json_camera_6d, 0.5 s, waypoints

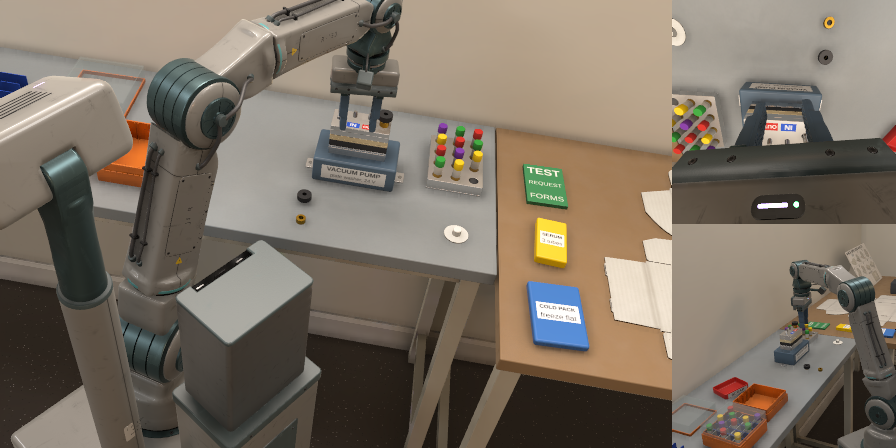R 39 -178 1271, -9 71 70, -100 -6 -7, 41. Base. Camera 931, 9 -70 -70
{"arm": {"position": [0.039, -0.178, 1.271], "rotation": [0.002, 0.700, -0.715, -0.996, -0.064, -0.066], "gripper": 0.041}, "base": [0.000, 0.000, 0.000]}

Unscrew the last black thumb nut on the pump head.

{"arm": {"position": [0.094, -0.215, 1.314], "rotation": [-0.238, 0.667, -0.706, -0.967, -0.229, 0.110], "gripper": 0.041}, "base": [0.000, 0.000, 0.000]}
